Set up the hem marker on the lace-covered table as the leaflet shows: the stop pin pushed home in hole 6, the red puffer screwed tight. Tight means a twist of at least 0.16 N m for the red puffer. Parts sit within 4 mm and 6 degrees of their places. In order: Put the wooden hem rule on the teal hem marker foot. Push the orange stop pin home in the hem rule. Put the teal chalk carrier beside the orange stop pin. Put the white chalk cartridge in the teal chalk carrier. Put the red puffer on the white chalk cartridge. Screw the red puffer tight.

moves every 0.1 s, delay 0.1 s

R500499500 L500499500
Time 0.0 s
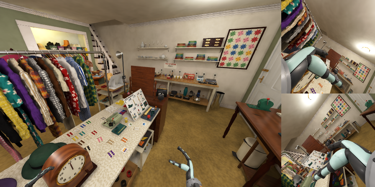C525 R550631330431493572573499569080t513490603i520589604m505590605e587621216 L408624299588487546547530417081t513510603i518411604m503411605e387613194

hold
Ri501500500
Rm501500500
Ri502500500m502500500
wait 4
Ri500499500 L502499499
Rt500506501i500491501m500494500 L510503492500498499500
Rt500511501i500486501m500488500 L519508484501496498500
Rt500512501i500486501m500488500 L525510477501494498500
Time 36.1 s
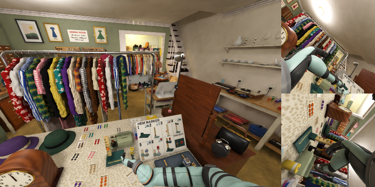C525 R485661349491548587402481501035t512516604i520563605m505563605e580618297 L422630284579483560562530427081t513510603i518411604m503411605e404621174

R529499500485507508500
R530499500484508507500
R530500500484508507500
R530500500485507508500
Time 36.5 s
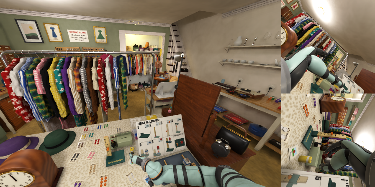C525 R498662348494567574406472518035t512516605i520563605m505563605e590614294 L422630284579483560562530427081t513510603i518411604m503411605e404621174

R531500499485507508500
R531500499485507508500
R530501500485507508500e521482497
R530502499484507508500
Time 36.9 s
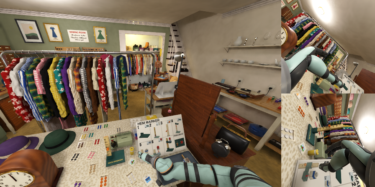C525 R510663348492580560412466532035t512516604i520563605m505563605e598610292 L422630284579483560562530427081t513510603i518411604m503411605e404621174

R531502499484507507500
R531502500485507507500
R531503500485507508500
R531504499484508508500
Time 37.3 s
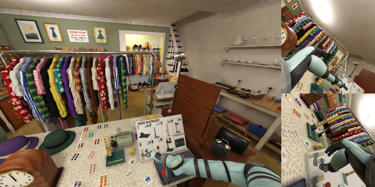C525 R523665347487590541420466550035t512516604i520563605m505563605e606601290 L422630284579483560562530427081t513510603i518411604m503411605e404621174

R531504498484508508500
R531505499485507508500
R531506499485507508500
R530506499485507508500
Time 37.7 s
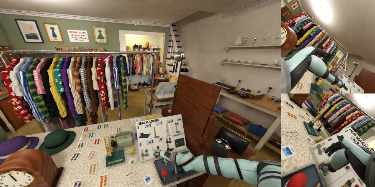C525 R537668345478595520431470566035t512516604i520563605m505563605e612594287 L422630284579483560562530427081t513510603i518411604m503411605e403621174

R530507498485507508500
R530508498484507508500
R530509497484507508500
R530509498485508507500
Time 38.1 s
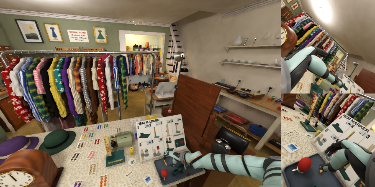C525 R550672344467594501442479579035t512516604i520563605m505563605e615587287 L422630284579483560562530427081t513510603i518411604m503411605e403621174

R529510497485508507500
R528511497485507508500
R525511497487506507500
R522510497489506506500
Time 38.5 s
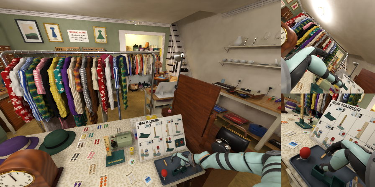C525 R562677342454588484453491588035t512516605i520563605m505563605e615584289 L422630284579483560562530427081t513510603i518411604m503411605e403621174

R517507497491505505500
R512504498493503503500
R507502499
R502500499499500500500
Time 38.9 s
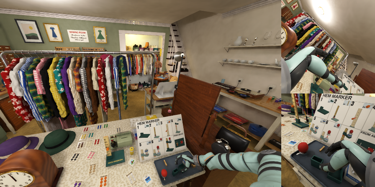C525 R569680341448582477459500591035t512516604i520563605m505563605e614586291 L422630284579483560562530427081t513510603i518411604m503411605e403621174

hold
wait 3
R499498499
R498498499
hold
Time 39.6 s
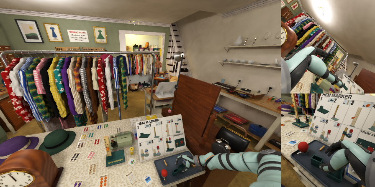C525 R569680341448582477459500591035t512516604i520563605m505563605e613586291 L422630284579483560562530427081t513510603i518411604m503411605e403621174

hold
hold
R496505498t500501500i500499500m500499500
R491511496501501500500
R490512495
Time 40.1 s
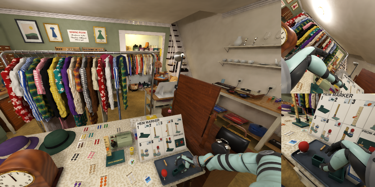C525 R567682340448582477459500591034t512516604i520563605m505563605e613587291 L422630284579483560562530427081t513510603i518411604m503411605e403621174

R490512495
R492511496
R494507497
R496503498
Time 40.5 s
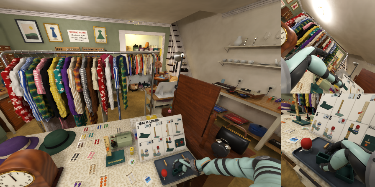C525 R564687338447582478460499592033t513517604i520562605m505562605e611592290 L422630284579483560562530427081t513510603i518411604m503411605e403621174

hold
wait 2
Rt500505500i500495500m500495500
hold
Rt500505500i500495500m500495500
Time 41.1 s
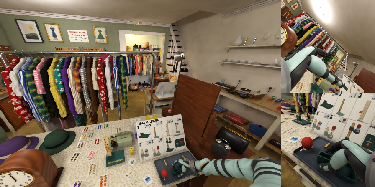C525 R563688338447582478460499592031t513517605i520561605m505561605e611593290 L422630284579483560562530427081t513510603i518411604m503411605e403621174

Rt500504500i500495500m500495500
Rt500504500i500495500m500495500
Rt500504500i500495500m500495500
Rt500504500i500495500m500495500
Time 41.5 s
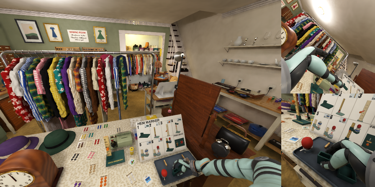C525 R563688338447582478460499592019t513523605i520555605m505555605e611593290 L422630284579483560562530427081t513510603i518411604m503411605e403621174

Rt500501500i500499500m500499500
Rt501508498i499497499m500497498
Rt501515495i499494498m500494497
Rt502520493i499492497m499491496
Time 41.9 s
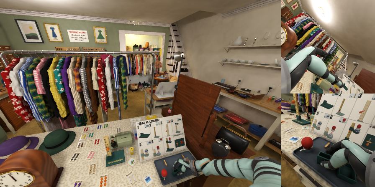C525 R563688338447582478460499592016t513524605i520552605m505553606e611593290 L422630284579483560562530427081t513510603i518411604m503411605e403621174

Ri499491497
R499491499i498490497m499490496
R499478500
R494466501
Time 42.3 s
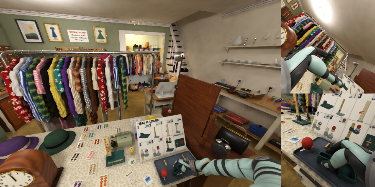C525 R563687338447582478460499592013t513526604i520552605m505552605e611592290 L422630284579483560562530427081t513510603i518411604m503411605e403621174

R483459502500501500500
R472459504
R464464507500501500500
R458469508
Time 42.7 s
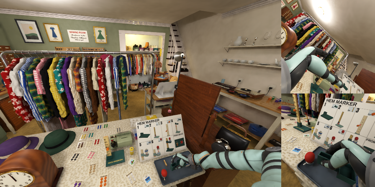C525 R556671340448582479461499592013t513526604i520552605m505552605e615580291 L422630284579483560562530427081t513510603i518411604m503411605e403621174

R456471508500501500500
R456473507
R455474507500501500500
R455474508500502500500
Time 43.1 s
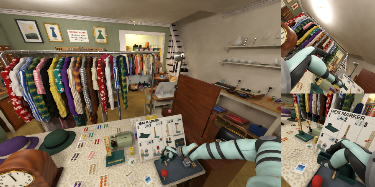C525 R538659344448583479463500593013t513526604i519552605m505552605e612575298 L422630284578483560562530427081t513510603i518411604m503411605e403621174

R455474508500502500500
R455474507500502500500
R455475507500502500500e478499522
R454475507500502500500e475499523
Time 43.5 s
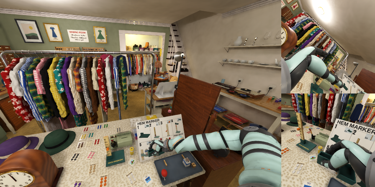C525 R518648348447583481466500594013t513526604i519552605m505552605e605574307 L422630284578483560562530427081t513510603i518411604m503411605e404621174

R454475508500502500500e473502522
R454476508500502500500e470502522
R454477508500503500500
R454477509
